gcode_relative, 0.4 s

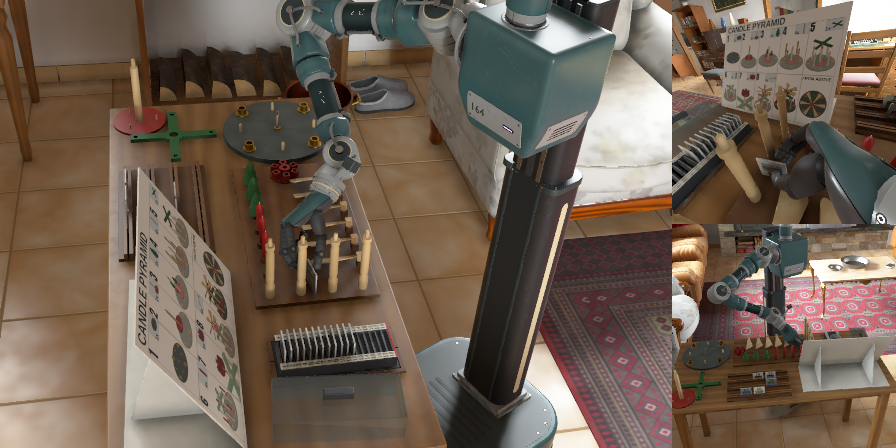R 401 -117 53, 23 64 -74, 95 -29 5, 15, tips 15 32 124, 24 62 125, 6 62 125, -10 40 66, -21 39 59. Base. Camera 1134 878 1155, -48 -61 -63, -81 59 5

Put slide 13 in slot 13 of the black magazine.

G91 G1 X0.0 Y0.0 Z0.0 A0.0 B0.0 C0.0 S0.1
M100 (thumb) 0.1 8.5 0.1
M100 (index) 0.0 -6.9 0.1
M100 (middle) 0.0 -9.7 0.2
